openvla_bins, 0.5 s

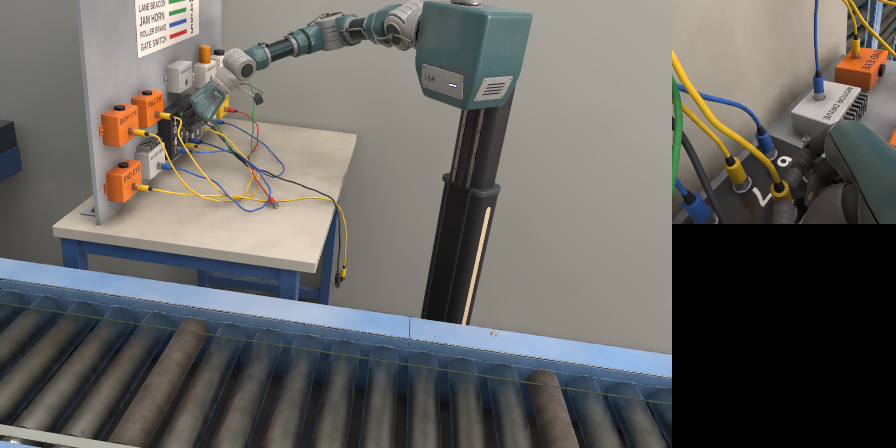R -411 -275 1670, -74 42 53, -13 68 -72, 1, tips 17 37 105, 18 61 108, 6 45 63, -10 43 56, -22 42 51. Base. Camera 1486, 9 -90 -43

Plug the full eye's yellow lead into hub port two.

131 131 127 128 128 128 0 126 107 144 122 154 148 128 128 128 128 128 128 128 128 128 128 128 128
